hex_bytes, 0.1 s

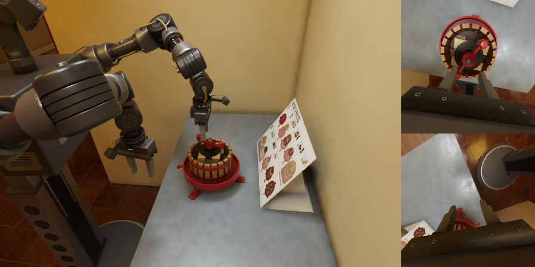R -219 524 565, 0 100 0, -94 0 34, 54. L -21 535 777, -1 100 0, -16 0 -99, 49. Base. Camera 783, -4 57 82, 100 7 0

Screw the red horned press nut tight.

80080080080080080082981B7F58308008008007E4800800800
